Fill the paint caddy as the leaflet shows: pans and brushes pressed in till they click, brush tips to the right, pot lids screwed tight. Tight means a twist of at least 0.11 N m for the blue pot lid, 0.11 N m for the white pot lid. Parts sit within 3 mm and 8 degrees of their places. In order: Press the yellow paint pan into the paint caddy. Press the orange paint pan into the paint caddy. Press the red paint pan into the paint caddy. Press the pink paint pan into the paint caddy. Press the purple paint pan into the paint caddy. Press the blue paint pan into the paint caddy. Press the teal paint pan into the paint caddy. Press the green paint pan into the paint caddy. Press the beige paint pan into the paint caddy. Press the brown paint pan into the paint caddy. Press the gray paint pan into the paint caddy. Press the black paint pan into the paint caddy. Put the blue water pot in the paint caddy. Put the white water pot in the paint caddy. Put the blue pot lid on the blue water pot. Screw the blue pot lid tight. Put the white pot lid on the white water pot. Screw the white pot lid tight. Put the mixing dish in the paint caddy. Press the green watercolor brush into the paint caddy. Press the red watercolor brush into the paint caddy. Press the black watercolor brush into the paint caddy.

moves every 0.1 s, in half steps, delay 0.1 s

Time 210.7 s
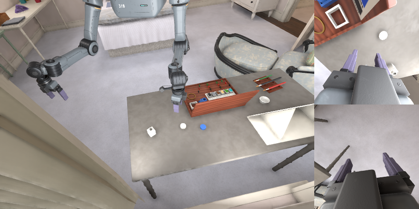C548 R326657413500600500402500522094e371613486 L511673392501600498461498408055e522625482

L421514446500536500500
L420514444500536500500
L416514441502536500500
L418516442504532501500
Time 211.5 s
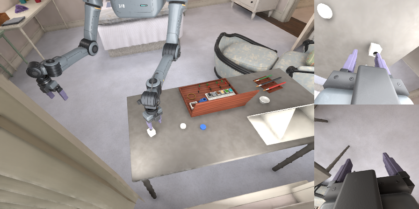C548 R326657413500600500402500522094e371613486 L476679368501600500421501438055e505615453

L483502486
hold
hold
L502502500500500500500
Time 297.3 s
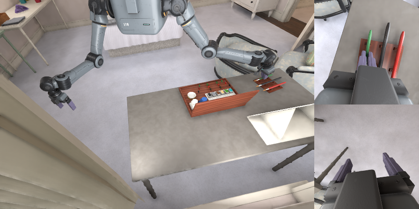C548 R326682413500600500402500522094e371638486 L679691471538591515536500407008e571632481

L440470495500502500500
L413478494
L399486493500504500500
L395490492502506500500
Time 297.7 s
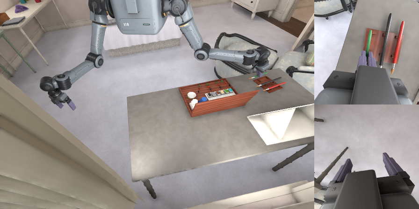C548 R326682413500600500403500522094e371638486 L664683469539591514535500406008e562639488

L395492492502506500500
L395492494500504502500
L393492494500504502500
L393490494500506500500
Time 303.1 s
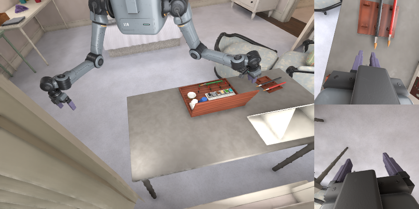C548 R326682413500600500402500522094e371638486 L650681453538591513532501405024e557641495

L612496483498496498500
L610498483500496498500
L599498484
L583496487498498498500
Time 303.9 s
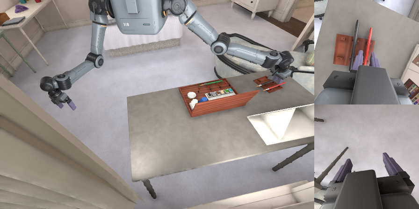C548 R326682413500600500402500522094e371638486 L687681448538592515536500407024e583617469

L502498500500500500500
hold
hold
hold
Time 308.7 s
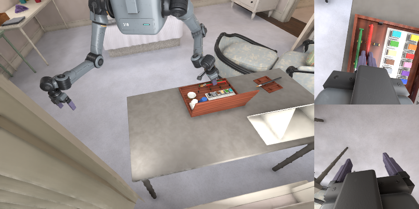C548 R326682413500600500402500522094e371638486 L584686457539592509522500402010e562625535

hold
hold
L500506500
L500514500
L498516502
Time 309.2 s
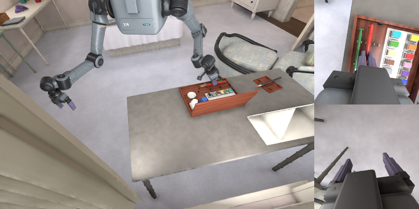C548 R326682413500600500402500522094e371638486 L584686457539592509521500402010e561626534

L498514500
L500516500
L500516500
L500510500
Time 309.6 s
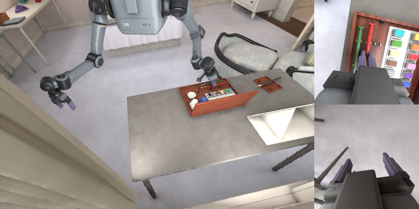C548 R326682413500600500403500522094e371638486 L584690457539592509521500402010e558628534

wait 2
L500506500
L500504500500500500515
L500502500500500500505
hold
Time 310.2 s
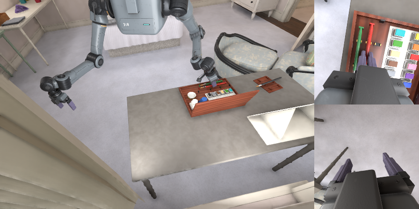C548 R326682413500600500402500522094e371638486 L584690457539591509522500402010e558628534

hold
hold
hold
L500498500
L500486500
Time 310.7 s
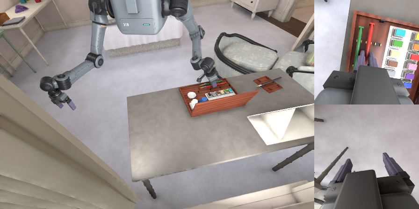C548 R326682413500600500402500522094e371638486 L584690457539591509522500402015e558628534

L506472501
L531468500
L557470500500500500509
L582478501500498502500
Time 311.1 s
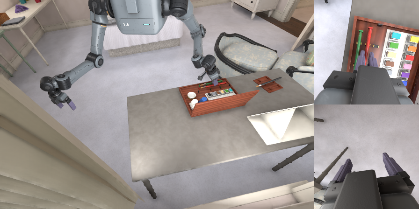C548 R326682413500600500403500522094e371638486 L587685457540591509521500402015e559627535

L598486502500496502500
L605492504499496504500
L607496505499496504500
L605498504499494506500
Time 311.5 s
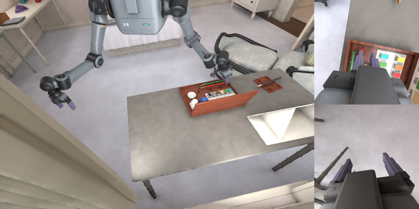C548 R326682413500600500403500522094e371638486 L607681457537593509524500403024e547638526

L605498504499494506500
L607500505499494506500
L605500504499494506500
L607498505499494506500
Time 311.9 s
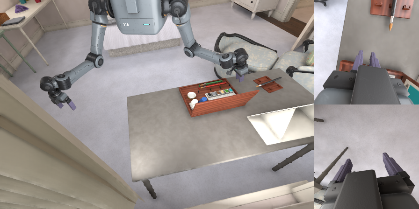C548 R326682413500600500402500522094e371638486 L630682459531595509528500404024e548644506

L607496505499494506500
L608496503497494505500
L608498501497494503500
L607498498499494504500
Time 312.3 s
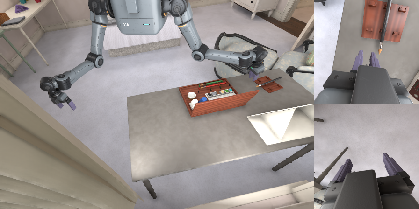C548 R326682413500600500402500522094e371638486 L653682460525597509532500405024e560640487

L605496498499496506500
L593494497497496503500
L577494496498496502500
L554496497
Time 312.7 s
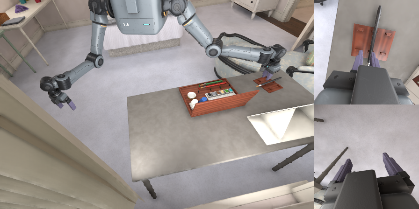C548 R326682413500600500402500522094e371638486 L675682460519598508536501407024e578624475

L535496497
L518498500
hold
hold
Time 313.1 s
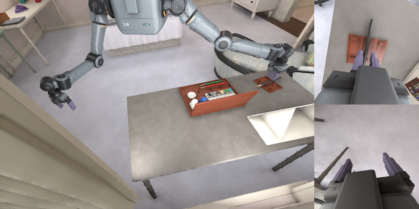C548 R326682413500600500402500522094e371638486 L683682459519598508536500407024e586614472

hold
L502516500
L502534498
L500538498
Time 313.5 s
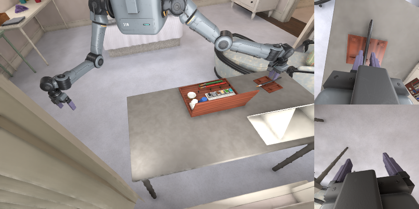C548 R326682413500600500402500522094e371638486 L683683459519598508536500407024e587613471

L500534500
L500526500498502500500
L500516500498502500484
L502508500
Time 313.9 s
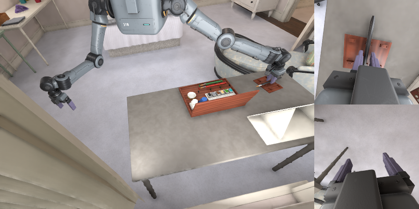C548 R326682413500600500402500522094e371638486 L683690459519598508536500407024e589610471

L502504500
hold
hold
hold
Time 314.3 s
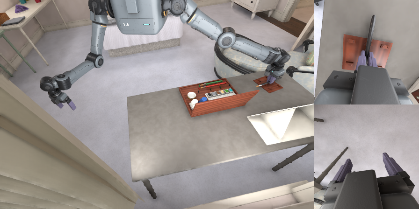C548 R326682413500600500402500522094e371638486 L684692459519598507536500407011e589609471

L498500500500500500495
hold
hold
hold
L500486500
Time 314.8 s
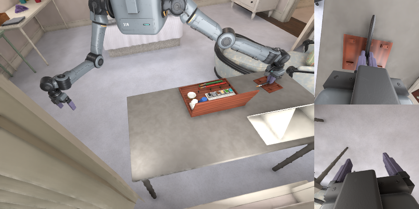C548 R326682413500600500402500522094e371638486 L683692459519598507536500407011e589610471

L496472499e485518495
L470468498502500500500e460550494
L442472494e436580503
L412482491500502500500e422592520
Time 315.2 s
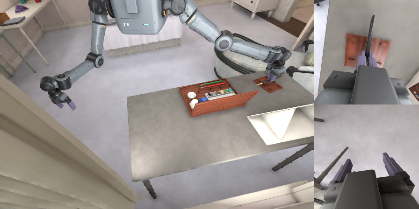C548 R326682413500600500403500522094e371638486 L681686459520598507536500407011e585615471

L398488490500504500500
L394492490502506500500
L394494488502506502500
L392498489500506502500
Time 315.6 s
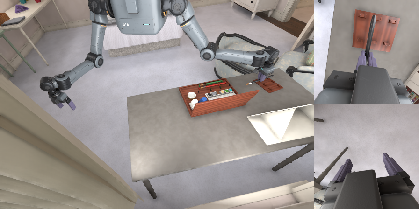C548 R326682413500600500403500522094e371638486 L660683456521597507533499406011e567634478

L392500489500506502500
L391498491502506502500
L393496492502506502500
L393494492500506502500
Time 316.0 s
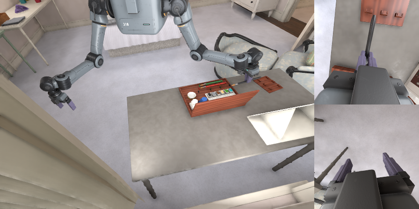C548 R326682413500600500403500522094e371638486 L636682454521598506528500404011e555642494

L391492491500504502500
L393494494502504502500
L395496496502506502500
L395500494
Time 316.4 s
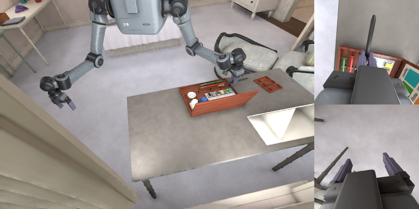C548 R326682413500600500403500522094e371638486 L613680451521598505524500403011e550642512

L397506494500504502500e501480553
L411514495e502484539
L431520498e495492525
L459526499
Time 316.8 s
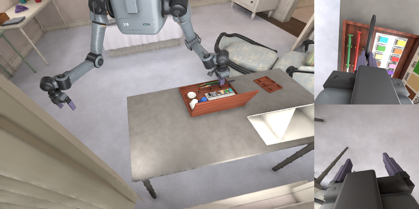C548 R326682413500600500403500522094e371638486 L591681450521598504521499402011e549638524

L484526499
L498516500
L500506500
hold
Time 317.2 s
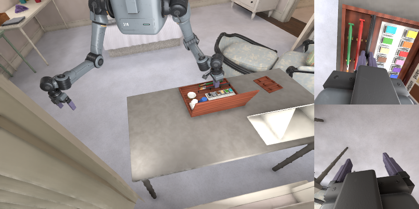C548 R326682413500600500402500522094e371638486 L585686450520598504521500402011e546639524

hold
L502506500
L502512500
L500514500
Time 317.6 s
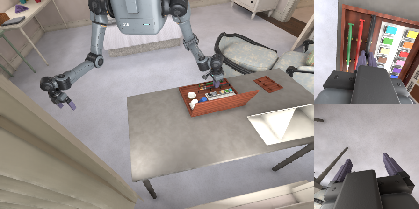C548 R326682413500600500403500522094e371638486 L586686450520598504521500402011e545639524

L498514500
L500514500
L500516500
L500512500
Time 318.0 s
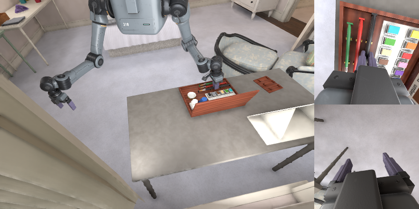C548 R326682413500600500402500522094e371638486 L586690450520598504521500402011e542641523

hold
hold
L500506500
L500504500500500500514
L500502500500500500505
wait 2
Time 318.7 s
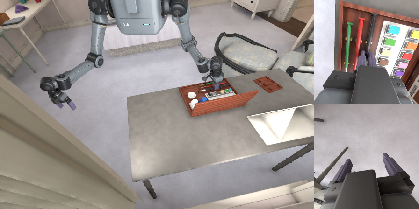C548 R326682413500600500402500522094e371638486 L586690450520598504521500402011e542641523

hold
hold
L500498500
L500488500
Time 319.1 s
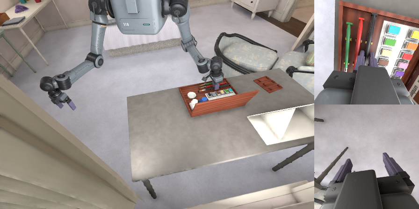C548 R326682413500600500402500522094e371638486 L586690450520598504521500402016e542641523

L500478500498500498500
L504476499494500491500
L505478497489500483500
L503482497488500481500
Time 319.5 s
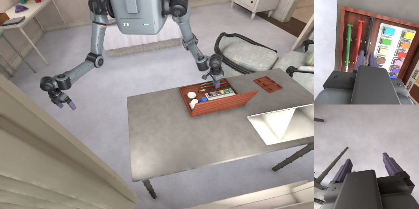C548 R326682413500600500402500522094e371638486 L586685449525597501521496402016e544639525

L503484497488500481540
L504488499493500486540
L502492498495500493540
L502496498497500497540
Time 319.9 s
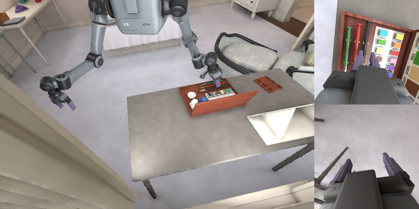C548 R326682413500600500403500522094e371638486 L587682449536593494520486403030e544637530

L500500500498500500538
hold
L500500500
hold
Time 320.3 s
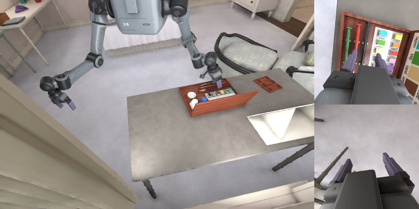C548 R326682413500600500402500522094e371638486 L587682449537593493520485403057e542637531

hold
hold
hold
R500492500e500492500 L500492500e508490500
R500478500e500478500 L500478500e508476500
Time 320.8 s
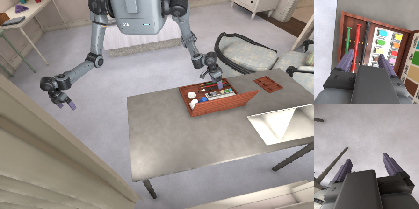C548 R326682413500600500402500522094e371638486 L587682449537593493520485403076e543637531

R500464500e500464500 L500464500e504464501
R500454500e498458500 L500454500e510454502
R500448500e496456501 L500448500e518448504
R500454500e498458500 L500454498e508454502
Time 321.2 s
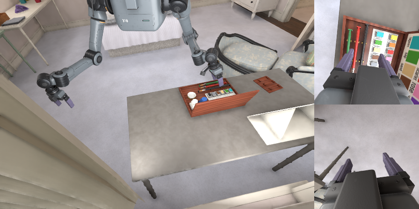C548 R326675413500600500402500522094e371632486 L587675449537593493520485403076e545629531

R500458500e500460500 L500458500e502458502
R500460500e500460500 L498460500e500460502
R500464500e502460500 L500462500e498462500
R500464500e502460498 L500464500e496462499
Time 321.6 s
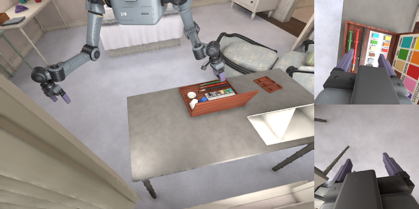C548 R326664413500600500402500522094e370622486 L587664449537593493520485403076e547619531

R500460500e500460500 L500462500e498460500
R500460500e500460500 L500462500e498460500
R500466500e502460498 L500466500e490464498
R500478500e507466497 L500476500e478474495
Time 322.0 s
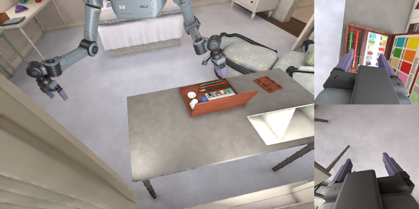C548 R326656413500600500403500522094e370613486 L587656449537593493520485403076e546611531

R500490500 Le484488497
hold
hold
hold
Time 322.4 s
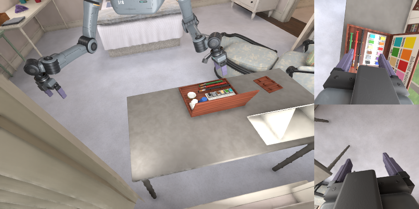C548 R326653413500600500403500522094e371609486 L587653449537593493520485403076e543608530

hold
hold
hold
hold
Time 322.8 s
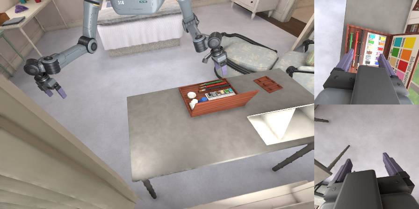C548 R326653413500600500403500522094e371609486 L587653449537593493520485403076e543608530

hold
hold
hold
hold
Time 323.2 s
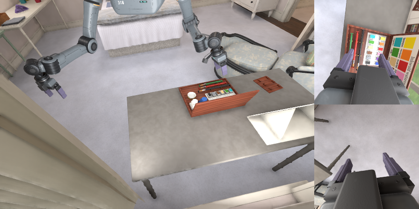C548 R326653413500600500402500522094e371609486 L587653449537593493520485403076e543608530

hold
